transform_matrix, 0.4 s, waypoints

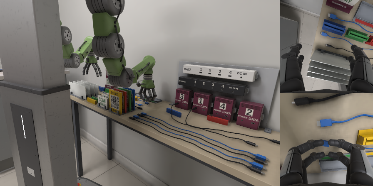R 496 -197 22, 2 0 -100, 35 94 0, 8, tips 18 -12 131, 18 12 130, -18 12 131, -18 -12 130. L 560 342 143, 2 1 -100, 1 -100 -1, 126, tips 18 74 147, 18 -74 147, -18 -74 147, -18 74 147. Base. Camera -489 -654 367, 86 45 -26, 47 -88 2
right matrix: -0.935 0.354 0.016 0.496 0.354 0.935 -0.005 -0.197 -0.017 0.002 -1.000 0.022; gripper: 0.008; thumb: 0.018 -0.012 0.131; index: 0.018 0.012 0.130; middle: -0.018 0.012 0.131; ring: -0.018 -0.012 0.130
left matrix: 1.000 0.013 0.022 0.560 0.013 -1.000 0.010 0.342 0.022 -0.010 -1.000 0.143; gripper: 0.126; thumb: 0.018 0.074 0.147; index: 0.018 -0.074 0.147; middle: -0.018 -0.074 0.147; ring: -0.018 0.074 0.147
base: 0.000 0.000 0.000

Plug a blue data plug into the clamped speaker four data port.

right matrix: -0.698 0.716 0.011 0.496 0.716 0.698 -0.012 -0.189 -0.017 0.000 -1.000 0.023; gripper: 0.026; thumb: 0.018 -0.022 0.131; index: 0.018 0.022 0.131; middle: -0.018 0.021 0.131; ring: -0.018 -0.021 0.131
left matrix: 1.000 0.013 0.021 0.559 0.013 -1.000 0.011 0.342 0.022 -0.010 -1.000 0.143
